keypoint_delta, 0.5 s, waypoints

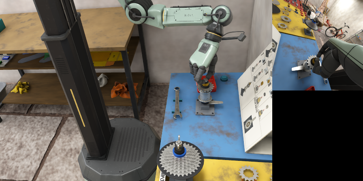R 176 715 903, -4 100 -3, -73 -5 -68, 8, tips 22 36 129, 24 72 132, 8 54 76, -13 52 68. Base. Camera 1679, -9 62 78, 99 14 0

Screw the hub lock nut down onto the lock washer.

R496500498489500510525500483t500498500i499506498m500498513r500497511 B500500500
